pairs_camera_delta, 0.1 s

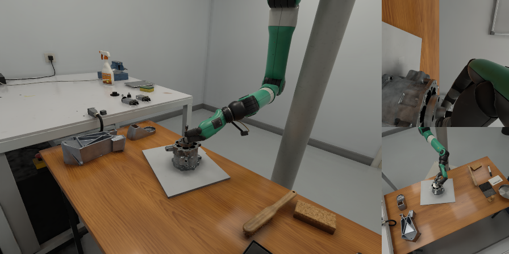R -15 41 806, -76 28 59, -51 30 -81, 7, tips 22 38 153, 24 75 154, 9 56 79. Camera 1224, 6 -91 -41

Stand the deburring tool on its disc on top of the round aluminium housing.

position x=+0 y=+3 z=+1 rotation rx=+0.2 ry=+0.2 rz=-0.4 grip=-7 thumb thumb_x=+3 thumb_y=+23 thumb_z=-7 index index_x=+4 index_y=-21 index_z=-8 middle middle_x=+0 middle_y=+0 middle_z=+0
